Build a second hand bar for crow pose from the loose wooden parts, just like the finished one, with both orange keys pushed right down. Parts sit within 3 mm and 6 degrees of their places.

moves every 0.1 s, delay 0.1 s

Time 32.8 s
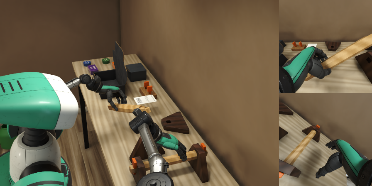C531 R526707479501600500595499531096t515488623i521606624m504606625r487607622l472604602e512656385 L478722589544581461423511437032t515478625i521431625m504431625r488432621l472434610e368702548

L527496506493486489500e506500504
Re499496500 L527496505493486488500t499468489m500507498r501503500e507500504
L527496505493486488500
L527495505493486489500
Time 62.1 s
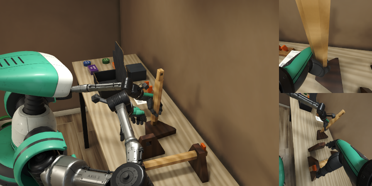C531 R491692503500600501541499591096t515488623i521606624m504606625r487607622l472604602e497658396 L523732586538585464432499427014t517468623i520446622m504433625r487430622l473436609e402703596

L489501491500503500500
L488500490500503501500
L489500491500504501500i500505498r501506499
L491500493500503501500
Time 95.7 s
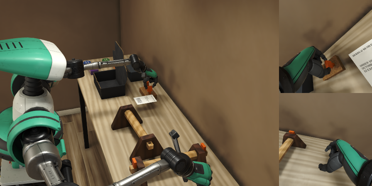C531 R551711456498593538600500507034t516513625i515580625m506544575r490540566l479539560e454672393 L516739668492597521406499466014t515474624i515433625m506456574r490460565l478461559e416689627

L499493499t503470489i505528489m500500497r500500497l501499497
L500486499m500500497
L501478499t507472490i497528488m500500497r500500497
L500474499t507471489i505528489m500500497r500500497l500500498
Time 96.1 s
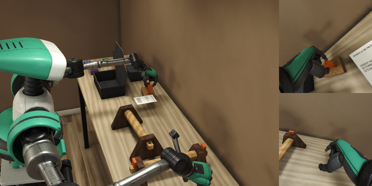C531 R551711456498593538600500507034t516513625i515580625m506544575r490540566l479539560e454672393 L516736668492597521406500466012t512473624i515434625m506456569r490460561l479460555e416688627

L500475500
L500480500m500500497r500499497l500500498
L500489500i498529487m500500497l500499498
hold
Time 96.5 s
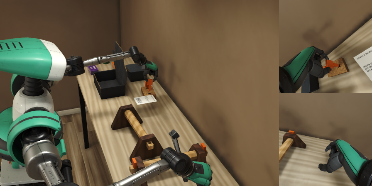C531 R551711456498593538600500507034t516513625i515580625m506544575r490540566l479539560e454672393 L517725668492597521406500466011t512471623i525435625m506456566r490460558l479460553e416684628

Lt510472490m500499498r499499499
hold
hold
Li502528488r500499499l500499499
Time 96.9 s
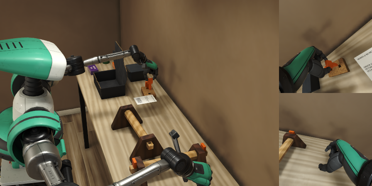C531 R551711456498593538600500507034t516513625i515580625m506544575r490540566l479539560e454672393 L517725668492597521406499466013t517473624i518434625m506455563r490459557l478459552e416685628

L499499499
L496497494
L492495488500499500500t504471489i494529487m500500499r500499499
L487490477500499499500t508471489i492530486
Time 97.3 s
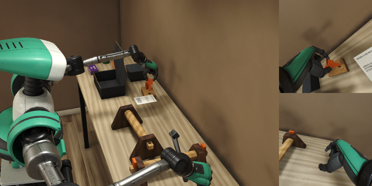C531 R551711456498593538600500507034t516513625i515580625m506544575r490540566l479539560e454672393 L516725667492597521406499466011t515472624i529436625m506455563r490458556l478458551e415685628

L482486467500499499500
L477484460500498499500t509471489i501529488e472492511
L476483457499498499500t503471488i504527489e474492509
L476483457499498499500e478494506
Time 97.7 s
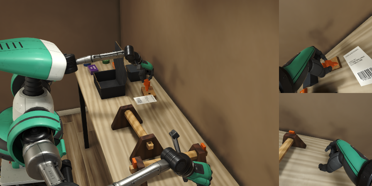C531 R551711456498593538600500507034t516513625i515580625m506544575r490540566l479539560e454672393 L509720654493597522407502464013t523473624i515435625m506455562r490457555l478458551e405683632

L476483457499498500500t497471489
L476483457499498500500t497471489i500529488
L476483456498498500500
L476482456498498499500
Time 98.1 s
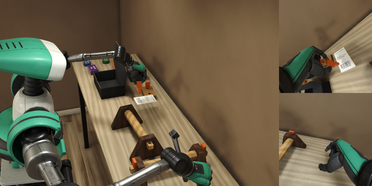C531 R551711456498593538600500507034t516513625i515580625m506544575r490540566l479539560e454672393 L498712635495598521408504461013t520472624i520434625m506455562r490457555l478458551e396681635

L476482457499498499500i505528489
L476482457499498500500
L477485457499498500500
L480495462i497530486
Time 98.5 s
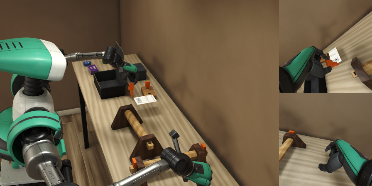C531 R551711456498593538600500507034t516513625i515580625m506544575r490540566l479539560e454672393 L488705616496598520409505458012t518472624i524434626m506455562r490457555l478458551e393679635

L484506469499499500500t507472489i494530486
L491513482
L497514494t508471489i504528489
L500509499t502471489
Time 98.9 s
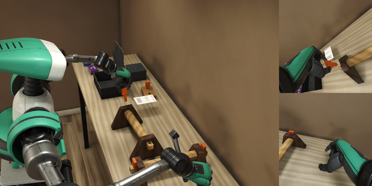C531 R551711456498593538600500507034t516513625i515580625m506544575r490540566l479539560e454672393 L481706603497598519410506457013t520472624i515434625m506455562r490457555l478458551e394680635

hold
Lt497472489
hold
hold
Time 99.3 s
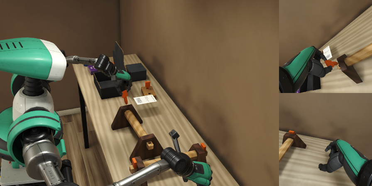C531 R551711456498593538600500507034t516513625i515580625m506544575r490540566l479539560e454672393 L481709603497598519410505457012t523472624i515434625m506455562r490457555l478458551e394680635

L500500501500502501500
L501500501501506502500t497472489i505529488
L501500501501510504500
L501500501500512505500
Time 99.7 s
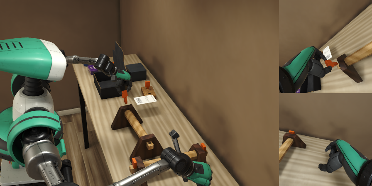C531 R551711456498593538600500507034t516513625i515580625m506544575r490540566l479539560e454672393 L481709603496598519408504461012t521472624i516434625m506455562r490457555l478458551e393680635

L502499502500513506500e497494501
L502500502500513506500
L501503501500510504500t507473490i499530487
L500506500500506502500t509473490
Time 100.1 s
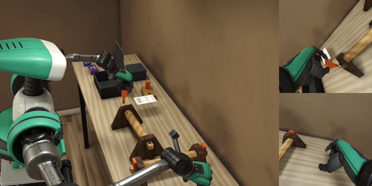C531 R551711456498593538600500507034t516513625i515580625m506544575r490540566l479539560e454672393 L482709604491597521402496479012t512471623i521434626m506455562r490457555l478458551e392678635

L500507500500503501500
L500507500
L500505500i504529488
hold
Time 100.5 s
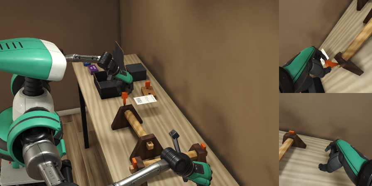C531 R551711456498593538600500507034t516513625i515580625m506544575r490540566l479539560e454672393 L482712604490597522401494485013t519472624i516434625m506455562r490457555l478458551e391679635

hold
Lt500471489i505528488
hold
hold
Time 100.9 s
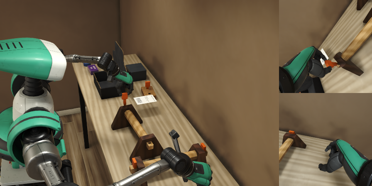C531 R551711456498593538600500507034t516513625i515580625m506544575r490540566l479539560e454672393 L482712604490597522401494485013t520472624i516434625m506455562r490457555l478458551e391679635

L501501499500498499500t502472489i499529487
L501502498499496498500
L500505498499497498500t508472489
L500506499i505528489
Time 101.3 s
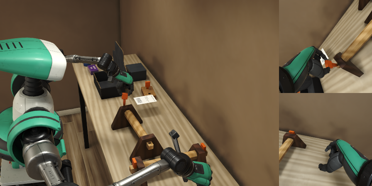C531 R551711456498593538600500507034t516513625i515580625m506544575r490540566l479539560e454672393 L482713604491597521402495482013t515473624i515434625m506455562r490457555l478458551e392679635

L500507499
L500508499
L500511499i494529486
L499516500t510473490i490529486
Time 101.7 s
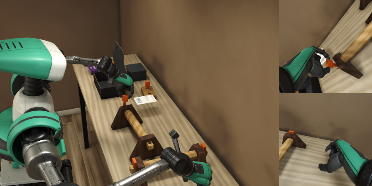C531 R551711456498593538600500507034t516513625i515580625m506544575r490540566l479539560e454672393 L483715603493598521402497481010t513471623i531436625m506455562r490457555l478458551e391680635

L499517500501500501500t514474490i493530485
L499516499502500501500i501529488
L500515499503500501500i504527489
L501513499503500501500t500470489i504525490
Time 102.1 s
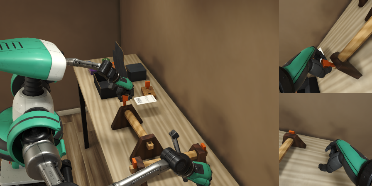C531 R551711456498593538600500507034t516513625i515580625m506544575r490540566l479539560e454672393 L482721603492597522402496481013t523473624i515435624m506455562r490457555l478458551e391682635

L500513499502500502500
L499516500t494470489i505526489
hold
hold
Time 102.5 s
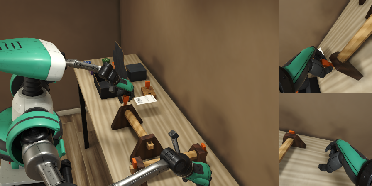C531 R550711455498593538600500507034t516513625i515580625m506544575r490540566l479539560e454672393 L483722603492596525402497481014t523474624i515436624m506454562r490457555l478458551e393683635

L496515500500500503500
hold
hold
L496510499500500502500
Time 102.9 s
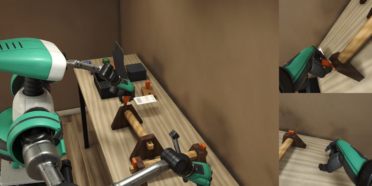C531 R551711455498593538600500507034t516513625i515580625m506544575r490540566l479539560e454672393 L484722603492596525402498480014t522474624i515437624m506453563r490457555l478458551e393683635

L498506499500500501500
L499503500
L500500500
L500497500500500500500
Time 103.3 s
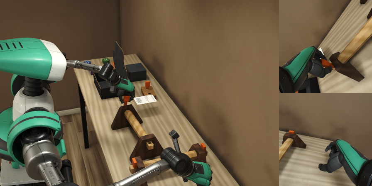C531 R551711456498593538600500507034t516513625i515580625m506544575r490540566l479539560e454672393 L484722603492596525402497480014t522474624i516437624m506454563r490457555l478458551e393683635

L499496500
L498496500500501498500
L498497500500501495500
L498498501500501493500
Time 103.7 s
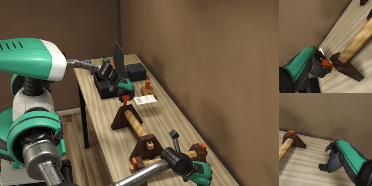C531 R551711456498593538600500507034t516513625i515580625m506544575r490540566l479539560e454672393 L484721603495597525402500480014t521474624i516437624m506454563r490457555l478458551e392682635

L497499501500501492500
L497499501500501492500
L497499500499501492500
L497499500499501493500
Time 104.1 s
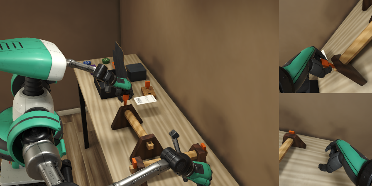C531 R551711456498593538600500507034t516513625i515580625m506544575r490540566l479539560e454672393 L483720603507597525402511482014t521474624i516437624m506454563r490457555l478458551e386681635

L498499501500501494500
hold
Lt499470489
hold
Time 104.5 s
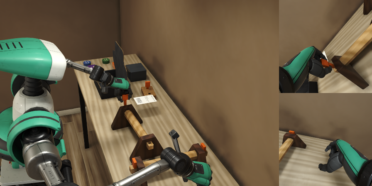C531 R551711456498593538600500507034t516513625i515580625m506544575r490540566l479539560e454672393 L483720603513596525403518483014t521474624i516437624m506454563r490457555l478458551e381679635

hold
L500501500
L500503500
L500505500
L500506500
L500506500500499500500
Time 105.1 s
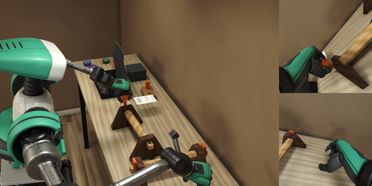C531 R551711456498593538600500507034t516513625i515580625m506544575r490540566l479539560e454672393 L483721603513596525403518483014t521474624i516437624m506454563r490457555l478458551e381680635

L500506500500498499500
L499506500500498498500t500469489
L499506499500497498500
L499506499500496499500
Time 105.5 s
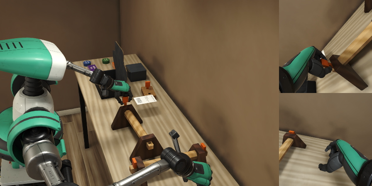C531 R551711456498593538600500507034t516513625i515580625m506544575r490540566l479539560e454672393 L483724603514596525404519481014t521474624i516437624m506454563r490457555l478458551e381680635

L499505499500497499500
L499503500500498499500
hold
hold
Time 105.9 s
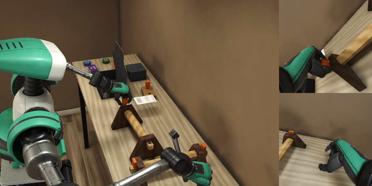C531 R551711456498593538600500507034t516513625i515580625m506544575r490540566l479539560e454672393 L482726603515596526405521476013t521474624i516437624m506454563r490457555l478458551e382681635

hold
Lt500484496i502513496
Lt501500500i500501500m500500501
Lt500501500i500499500m500500501
Lt500501500i500498500m500499500
Lt500502500m500500499
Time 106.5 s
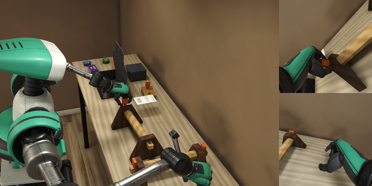C531 R551711456498593538600500507034t516513625i515580625m506544575r490540566l479539560e454672393 L482726603515596526405521476016t521476625i515434625m506454564r490457555l478458551e382681635

Lt500502500i500498500
Lt498509499i500490500m500500502r500501504l501502502
Lt495510500i499489501m500502508l500501503
Lt495508500i500491501r500502507l501502506
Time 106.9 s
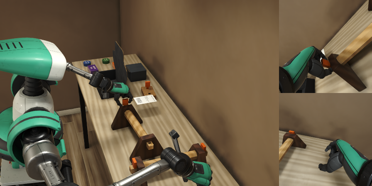C531 R551711456498593538600500507034t516513625i515580625m506544575r490540566l479539560e454672393 L482726603515596526405521476025t520481624i515428625m506454564r490458557l478459552e382681635

Lt496502500i500497500m500500506r500501504l500501504
Lt498498500m500501504
Lm500501503r500500502l500500502
Lr500500502
Lm500500501r500500502
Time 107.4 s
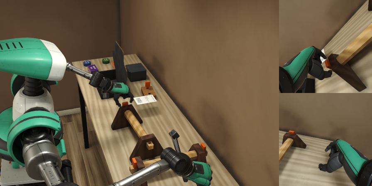C531 R551711456498593538600500507034t516513625i515580625m506544575r490540566l479539560e454672393 L482726603515596526405521476029t515484624i515423625m506457573r490459563l478460557e382681635

Lr500500502l500500501
hold
Lr500500502l501500501
L500499500499499501500
L501499499497497504500
L501498499494495507500l500501501
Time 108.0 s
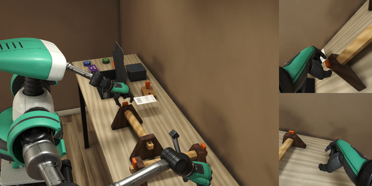C531 R551711456498593538600500507034t516513625i515580625m506544575r490540566l479539560e454672393 L482726603512596524405518474029t515484624i515423625m506457574r490459566l479460559e383682635

L501498499492493509500
L501498499491493510500
L500498499493495508500
L500498500496497505500
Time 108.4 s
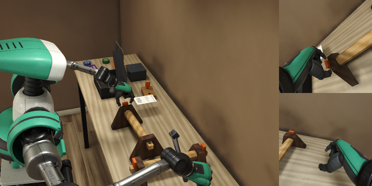C531 R551711456498593538600500507034t516513625i515580625m506544575r490540566l479539560e454672393 L482726602497599513407502464029t515484624i515423625m506457574r490459566l479461560e389683635

L500499500498498502500
hold
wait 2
Lt500495500i500504500
hold
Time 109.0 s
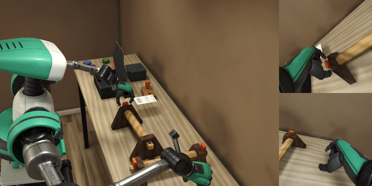C531 R551711456498593538600500507034t516513625i515580625m506544575r490540566l479539560e454672393 L482725602495599511407500462029t515484624i515423625m506457574r490459566l479461560e390683635

hold
Lt500496500i500504500
Lt500496500
Li500504500
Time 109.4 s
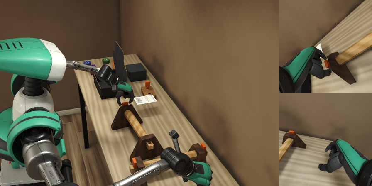C531 R551711456498593538600500507034t516513625i515580625m506544575r490540566l479539560e454672393 L482725602495599511407500462022t515479624i515427625m506457574r490459566l479461560e390683635

Lt500496500i500503500
Lt500496500i500503500
Lt499496500i499503500
Lt499499500i499501500
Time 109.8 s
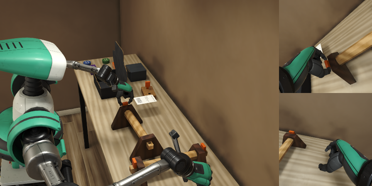C531 R551711456498593538600500507034t516513625i515580625m506544575r490540566l479539560e454672393 L482725602495599511407500462016t516475624i515431625m506457574r490459566l479461560e390683635

Lt500490498i501510498m500500499r500500498l500499499
Lt502479493i503521493m500500497r500500497l501500497
Lt504470488i505529489
Lm500500497r500500497l501499497
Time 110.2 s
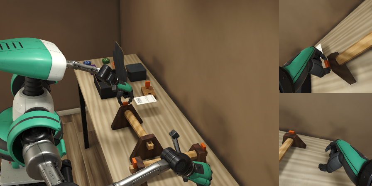C531 R551711456498593538600500507034t516513625i515580625m506544575r490540566l479539560e454672393 L482725602495599511407500462013t515472624i515432625m506457573r490459565l479461559e390683635

Lt503471489i505529489m500500497r500500497l501500497
L500501500m500500497
L500502500m500500497r500500497l500500498
L499503500
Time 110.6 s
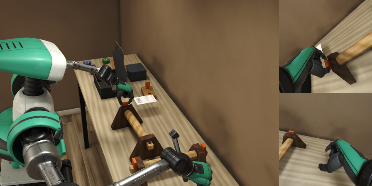C531 R551711456498593538600500507034t516513625i515580625m506544575r490540566l479539560e454672393 L482725602495599511407500462012t515471624i517433625m506456569r490460561l479461555e390683635

Lm500500497r500500497l500500498
L500503500
Lt504471489m500500497r500499497l500499498
hold
hold
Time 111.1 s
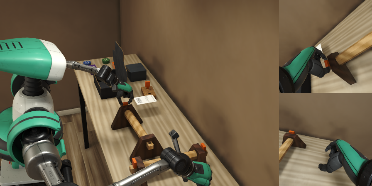C531 R551711455498593538600500507034t516513625i515580625m506544575r490540566l479539560e454672393 L482726602496599511407500462012t515471624i517433625m506456564r490459557l479460552e390683635

Lt502485496i501515496
Lt499500500i500501500m500500501r500501501l500501501
Lt500501500i500499500
Lt500501500i500498500
Lt501501500i501498500
Lt501502500i501498500
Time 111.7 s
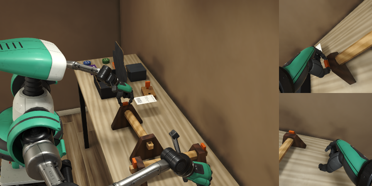C531 R551711456498593538600500507034t516513625i515580625m506544575r490540566l479539560e454672393 L482726602495599511407500462015t515473624i516431625m506456565r491460558l478460553e390684635

Lt500511500i500491500m500500504r500500502l501500502
Lt500513500i499488500m500500506r500499504l500500503
Lt500509500i498488500m500500506r500499505
Lt500502500i498492500m500500505r500501503
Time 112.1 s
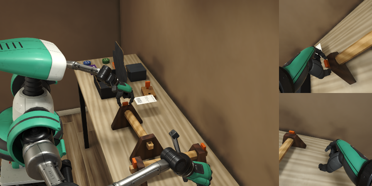C531 R551711456498593538600500507034t516513625i515580625m506544575r490540566l479539560e454672393 L482726602495599511407500462027t515482624i516423625m506457568r491460560l479461554e389684635

L500496499i499499500m500500504r500501503l500500502
L500490499i500505500r499500504l501500504
L500480501i500505500e502492501
L502469504i500505500
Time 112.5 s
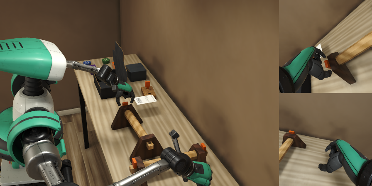C531 R551711456498593538600500507034t516513625i515580625m506544575r490540566l479539560e454672393 L482725602495599511407500462032t515484624i515418625m506457574r490460564l478461557e390683635

L507472515502501501500t501493499i501506499m500500499r500500499
L515487531504501502500t501500500i500502500m500500501r501500500
L520499542505501502500t500501500
L522504546505501502500m500500501
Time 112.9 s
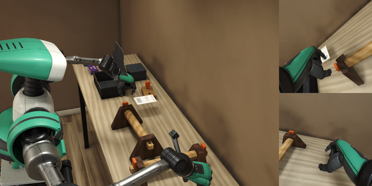C531 R551711455498593538600500507034t516513625i515580625m506544575r490540566l479539560e454673393 L485715609494599514407499463025t515480624i515425625m506457574r490460566l479461559e392680635

L522505546505501502500r499500500
L522505546506501501500r499500500
L521505546506501501500
L521505546506501501500
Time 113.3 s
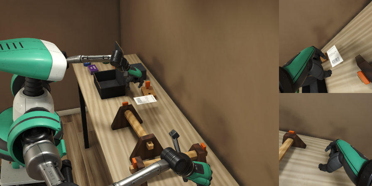C531 R551711456498593538600500507034t516513625i515580625m506544575r490540566l479539560e454673393 L496717632490597522406499465029t515483624i515423625m506457575r490460566l479460559e397682634

L522505546506502501500
L522505546506502502500e520501495
L522505546506501502500e521499494
L522505545507501501500
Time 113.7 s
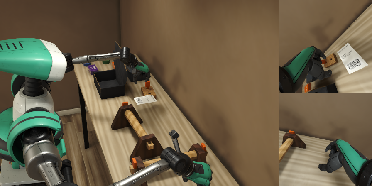C531 R551711456498593538600500507034t516513625i515580625m506544575r490540566l479539560e454672393 L504719650488595529406498467029t515484624i515423625m506457575r490460566l479460559e403683633

L520508544506501501500
L516512543505501500500
L510517540505501500500
L503522535
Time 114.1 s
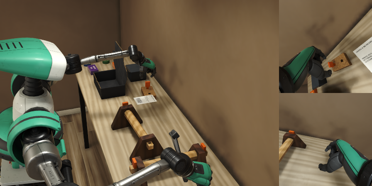C531 R551711456498593538600500507034t516513625i515580625m506544575r490540566l479539560e454672393 L513722669486592536405498468029t515484624i515423625m506457575r490460566l479460559e413683629

L498522526
L497517517
L497510509
L499504503
